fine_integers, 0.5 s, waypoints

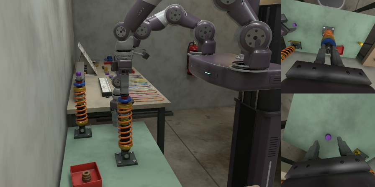R 457 -273 759, 0 0 -100, 70 71 0, 60. L 471 8 1010, 1 0 -100, 4 100 0, 21. Base. Camera 616 970 1274, -21 -94 -28, -98 21 0
45705,-27260,75944,-11936,-29028,23,5988,47112,758,101040,600,31347,11,2102,0,0,0

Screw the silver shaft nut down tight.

45717,-27273,75929,-11937,-29031,16,5988,47145,790,101047,16577,26666,120,2,-4,-2,0
